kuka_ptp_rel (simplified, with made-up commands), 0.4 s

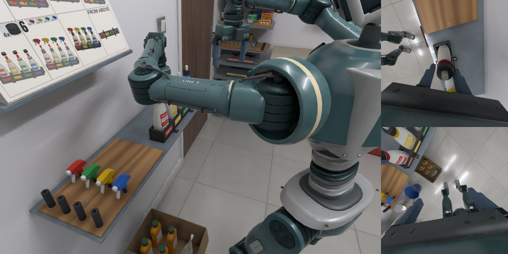R joints 114 2 -88 78 -67 97 -101, 411 69 355, 0 0 -100, 0 -100 0, 110. L joints 86 41 -78 72 83 -98 133, 566 289 203, 1 2 -100, 98 22 1, 43. Torso joints 480. Base. Camera -226 581 611, 72 -40 -56, -48 -88 1

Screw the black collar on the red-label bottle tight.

L: PTP_REL {A1 0.31, A2 -0.13, A3 -0.50, A4 -0.49, A5 0.54, A6 0.00, A7 19.10}
L: GRIP(26.2)
